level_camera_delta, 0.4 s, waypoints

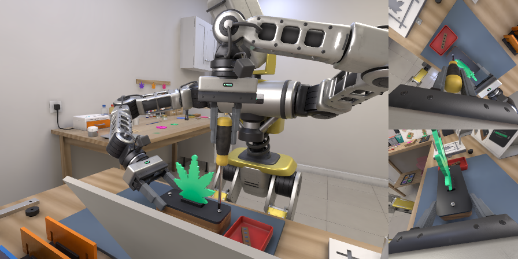R -48 269 520, 74 50 -44, -51 0 -86, 76. L 64 98 453, -1 100 -1, -100 -1 6, 29. Base. Camera 314, 1 18 98, 100 -3 0

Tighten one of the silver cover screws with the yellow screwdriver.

R500500500500500500490 L499499500500391500490
